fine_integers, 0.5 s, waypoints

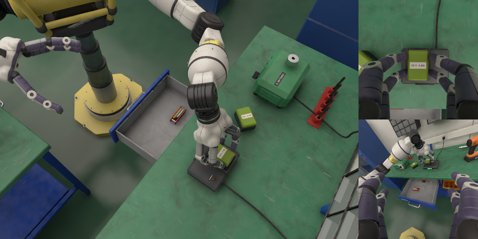R 623 -100 525, 43 82 -37, 76 -55 -34, 202, tips 29 -117 235, 29 116 235, -29 116 235, -29 -116 235. L 1005 366 257, 33 20 -92, 53 -85 0, 69, tips 29 46 235, 29 -48 235, -29 -48 235, -29 48 235. Camera 1310 22 1327, -42 20 -88, 38 92 3
62341,-9952,52459,-19845,-7429,-10704,20170,2947,-11662,23464,2948,11637,23472,-2948,11637,23472,-2948,-11638,23471,100500,36638,25687,-28657,-8188,-5713,6883,2948,4643,23456,2948,-4800,23451,-2948,-4811,23451,-2948,4786,23450

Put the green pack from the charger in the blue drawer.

62339,-9944,52452,-19844,-7430,-10704,20170,2947,-11659,23465,2948,11634,23473,-2948,11634,23473,-2948,-11634,23473,100498,36628,25862,-28662,-8193,-5709,4534,2948,2272,22840,2948,-1536,22533,-2948,-1601,22535,-2948,1604,22536
